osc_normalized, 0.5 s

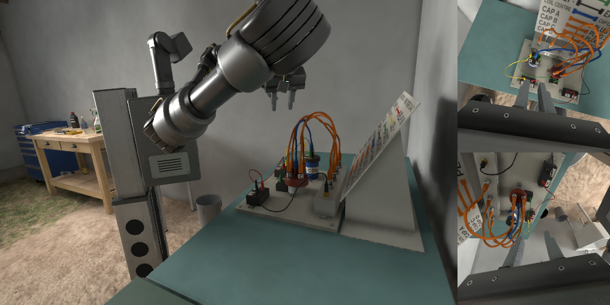R 413 -152 1164, 11 57 -81, -98 19 -1, 40. L 490 150 1170, 41 -29 -87, -58 -81 0, 18. Base. Camera 140 -895 1237, 12 96 -26, 98 -15 -9

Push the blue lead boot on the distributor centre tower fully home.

[-0.013, -0.007, 0.049, -0.027, 0.012, 0.021, 0.28, 0.000, 0.000, 0.000, 0.000, 0.000, 0.000, 0.67, 0.000, 0.000, 0.000]
